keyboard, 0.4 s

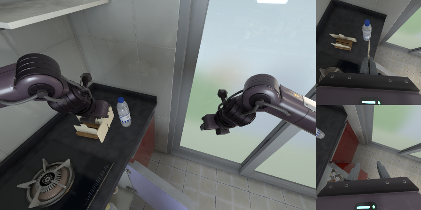R 214 472 359, -4 90 43, 100 0 10, 50. L -214 406 369, 5 87 50, 100 0 -10, 3. Base. Head 0 44. Camera 1524, 0 69 72, 100 0 0

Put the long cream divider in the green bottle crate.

L> x3 B -1 3 12.3
